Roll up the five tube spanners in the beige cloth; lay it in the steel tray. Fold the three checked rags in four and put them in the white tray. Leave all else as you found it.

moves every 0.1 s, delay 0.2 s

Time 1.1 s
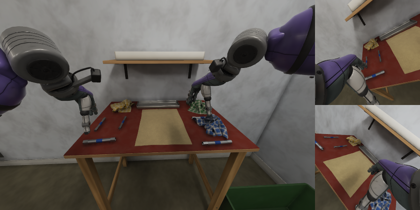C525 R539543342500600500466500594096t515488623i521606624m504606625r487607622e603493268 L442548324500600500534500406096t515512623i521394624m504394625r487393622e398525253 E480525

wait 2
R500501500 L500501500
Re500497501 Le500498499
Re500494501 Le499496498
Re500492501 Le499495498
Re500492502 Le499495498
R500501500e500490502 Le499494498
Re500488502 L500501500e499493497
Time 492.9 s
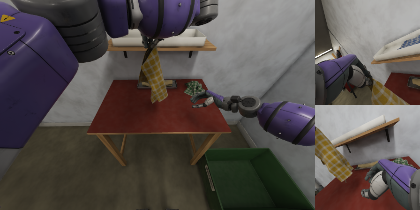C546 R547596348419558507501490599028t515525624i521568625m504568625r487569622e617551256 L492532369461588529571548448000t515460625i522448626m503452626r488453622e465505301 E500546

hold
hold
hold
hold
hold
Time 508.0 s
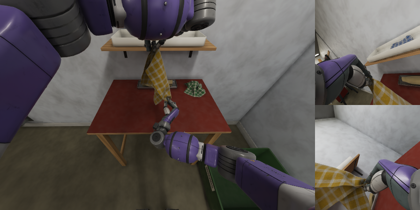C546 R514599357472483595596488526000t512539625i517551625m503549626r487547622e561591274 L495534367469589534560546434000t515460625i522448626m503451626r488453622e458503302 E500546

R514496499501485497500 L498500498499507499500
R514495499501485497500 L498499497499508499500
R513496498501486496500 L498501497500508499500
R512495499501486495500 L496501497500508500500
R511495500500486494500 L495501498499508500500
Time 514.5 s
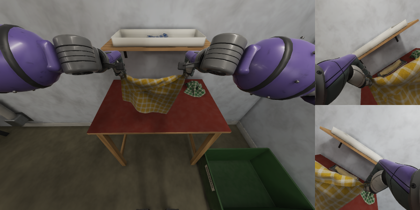C546 R529555351496592539501461592000t512539625i517551625m503550626r487547622e602534284 L462556352505592539499539408000t514460625i522448626m503451626r488453622e390518277 E500546

hold
R498496502499501500500 L500505501499501497500
R495491503497501500500 L501510502498503493500
R492485505495501499500 L501517504497504489500
R490481507494502498500e485483514 L501521505497505486500
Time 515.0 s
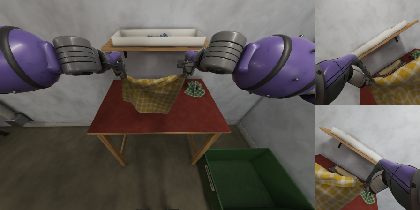C546 R529555352496592538502462592000t512539625i517551625m503550626r487547622e601534285 L462556352507592539499539408000t514460625i522448626m503451626r488453622e390518277 E500546

R490480508493503498500 L502524504497506485500
R490479508492503498500 L502524504497506484500
R489480507493502499500 L502523504496505485500
R488480507493502499500 L503524505496505485500
R488481506493502499500 L506523505497505484500
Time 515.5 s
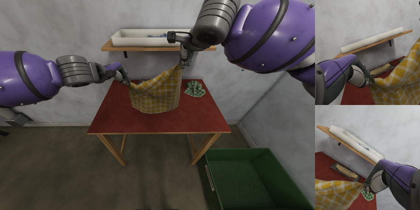C546 R524545355500596526505474596000t512539625i517551625m503550626r487547622e593526292 L464568354535589531499533406000t514460625i522448626m503451626r488453622e386526273 E500546

R487482506492502500500 L509523505497505484500
R485484506492502500500 L511521506497504484500
R484485506493502500500 L514521506497504484500
R484485506493501500500 L515521506497504484500
R484486506492501501500 L515521505497504484500
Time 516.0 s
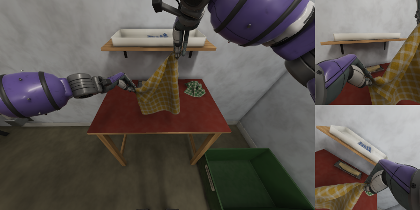C546 R517535358501599513508487599000t512539625i517551625m503550626r487547622e581518298 L470580357560577521500527404000t514460625i522448626m503451626r488453622e386535272 E500546

R483485506492502501500 L516522506497504484500
R484486506492502501500 L514521506497504485500
R487488505494501501500 L512518505497503487500
R491492503496501500500 L508512503498502491500
R496495501498501500500 L505507501499501495500
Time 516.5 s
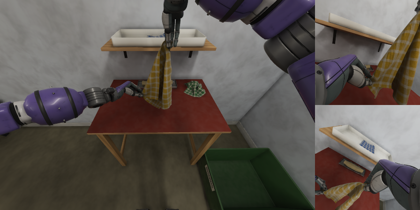C546 R509528360500600498511502599000t512539625i517551625m503550626r487547622e567511302 L478590359581558512499521402000t514460625i522448626m503451626r488453622e391547276 E500546

hold
R500500500
hold
hold
hold
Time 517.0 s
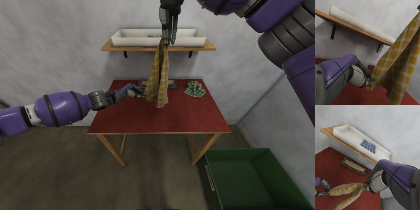C546 R507526361500600495512505599000t512539625i517551625m503550626r487547622e563509302 L480592360584553510499520402000t514460625i522448626m503451626r488453622e393551277 E500546

hold
hold
hold
hold
hold
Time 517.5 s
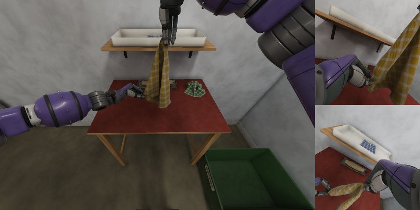C546 R507527361500600495512505599000t512539625i517551625m503550626r487547622e563509302 L480592360584553510499520402000t514460625i522448626m503451626r488453622e393551277 E500546

hold
hold
hold
hold
R500500500
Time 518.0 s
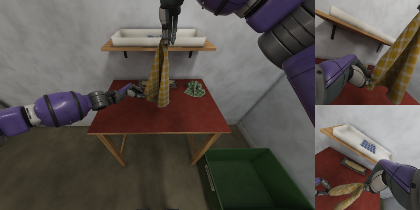C546 R507527361500600495512505599000t512539625i517551625m503550626r487547622e563509302 L480592360584553510499520402000t514460625i522448626m503451626r488453622e393551277 E500546

hold
hold
hold
hold
hold
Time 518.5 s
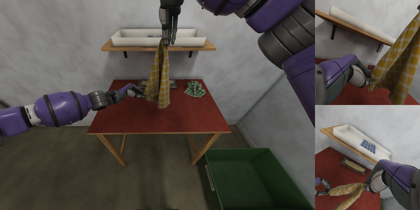C546 R507527361500600495512505599000t512539625i517551625m503550626r487547622e563509302 L480592360584553510499520402000t514460625i522448626m503451626r488453622e393551277 E500546

hold
hold
hold
hold
hold
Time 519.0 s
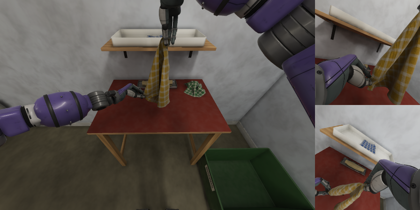C546 R507527361500600495512505599000t512539625i517551625m503550626r487547622e563509302 L480592360584553510499520402000t514460625i522448626m503451626r488453622e393551277 E500546

R500500500
hold
hold
hold
hold
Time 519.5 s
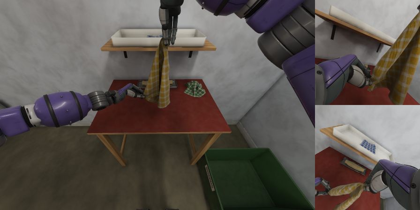C546 R507527361500600495512505599000t512539625i517551625m503550626r487547622e563509302 L480592360584553510499520402000t514460625i522448626m503451626r488453622e393551277 E500546

hold
hold
hold
hold
hold
hold
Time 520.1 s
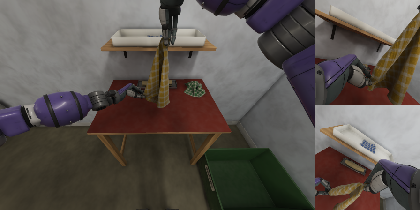C546 R507527361500600495512505599000t512539625i517551625m503550626r487547622e563509302 L480592360584553510499520402000t514460625i522448626m503451626r488453622e393551277 E500546

hold
hold
R501503496500499500500 L496498497500499503500
R501507491501499500500e510502499 L492497494500499506500
R502512486502499500500 L486494491500498508500
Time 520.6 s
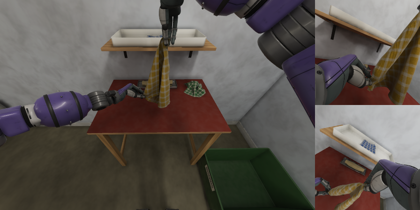C546 R507527361500600495512505599000t512539625i517551625m503550626r487547622e563509302 L480592360584553510499520402000t514460625i522448626m503451626r488453622e393551277 E500546

R503515482503499500500 L483493488500498511500
R503516480503498500500 L481491487500498512500
R503516480503498500500 L481492487500498512500e488473490
R502516481502498500500 L481493487500498513500
R502516481502499499500 L481492487500498513500
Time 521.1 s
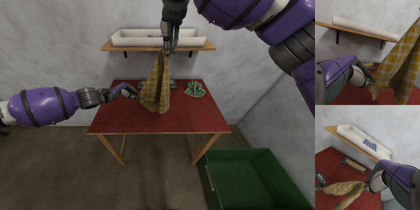C546 R508533352500600500509500600000t512539625i517551625m503550626r487547622e570513301 L471589354573567513499520402000t514460625i522448626m503451626r488453622e388543273 E500546

R502517481502499499500 L481493486500498512500
R502517481503499500500 L481492486500498512500
R502516481502498500500 L482492487500498512500
R502516481502498500500 L483492487500498513500
R502516481 L484495486499498513500
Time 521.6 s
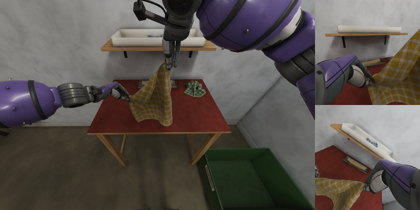C546 R509542343500600506507494600000t512539625i517551625m503550626r487547622e577519300 L461586347556581516499520402000t514460625i522448626m503451626r488453622e382532266 E500546

R501517481501499500500e508505497 L485496484498498512500
R501517481502499500500e509499496 L486497483498498512500
R501517481502498500500e509496495 L489499481498498513500
R501516482e507499496 L490500480498498513500
R501517482501499500500 L490500480498498512500
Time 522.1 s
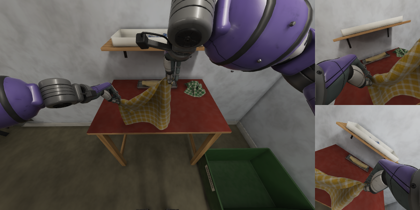C546 R510551332500600509504491599000t512539625i517550625m503550626r487547622e582522298 L452583339536592516498518402000t514460625i522448626m503451626r488453622e379528259 E500546

R501518484501499500500 L490501480497498512500
R501519487501499499500 L491501481497498512500
R500520490 L492503482498498511500
R500522493 L492507484498499510500
R500524496 L495516487498499508500
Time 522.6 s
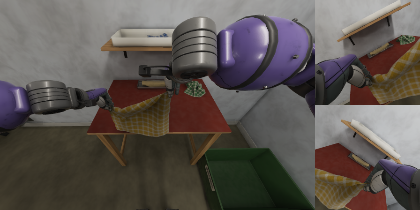C546 R510560324500599512502488599000t512539625i517550625m503550626r487547622e585525296 L446584329514598514499514401000t514460625i522448626m503451626r488453622e377527255 E500546

R500525497499499500500 L497524491498499506500
R500524498 L499530494498499505500e503503511
R500523499 L500531496
R500520499e501508499 L501527497499500502500
R500515499 L500521498499500502500
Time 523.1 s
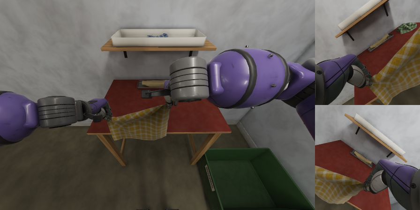C546 R510573322501599511501489599000t512539625i517550625m503550626r487547622e585532296 L443595323502599511499511401000t514460625i522448626m503451626r488453622e378528257 E500546

R500507499 L500511499
hold
hold
hold
hold
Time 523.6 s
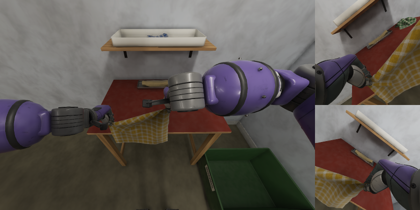C546 R510578322500599511501489599000t512539625i517550625m503550626r487547622e586535296 L443602322500599510499510401000t514460625i522448626m503451626r488453622e379531260 E500546

hold
hold
hold
R500504506 L500502504
R500509514 L500505510
R501515523 L501509516499500500500
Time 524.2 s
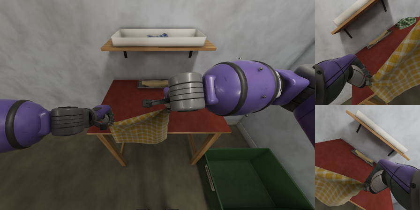C546 R510578322500599511501489599000t512539625i517550625m503550626r487547622e586535296 L443602322500599510499510401000t514460625i522448626m503451626r488453622e379531260 E500546

R501518528501500500500 L500512520
R500520531 L500513521499500500500
R500520531502500501500e497507500 L500513520499500500500
R500520531 L500512521499500500500
R501520531502500500500 L500512522499500500500
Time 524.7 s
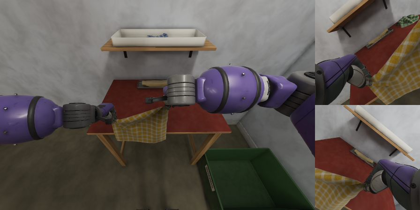C546 R510585334501599511501489599000t512539625i517550625m503550626r487547622e585539296 L443607330500600509499509400000t514460625i522448626m503451626r488453622e382532266 E500546

R500520531 L500513521498500500500
R500519531502500500500 L501512520e511501516
R500520530 L500512521499500500500e512501516
R500521530502500501500 L500513521e512503516
R500521530503500501500 L500514521499500500500
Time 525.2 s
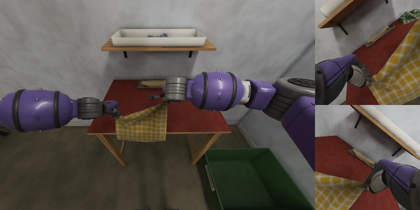C546 R511596350501599513501487599000t512539625i517550625m503550626r487547622e582543296 L444614341500600506499506400000t514460625i522448626m503451626r488453622e388533274 E500546

R500523529503500500500e488510503 L500514520499500500500
R501522529504500500500e486508503 L500512521499500500500
R500523529504500500500 L500514520
R500524527503500500500 L500515519499500500500
R500523527504500500500 L501514520
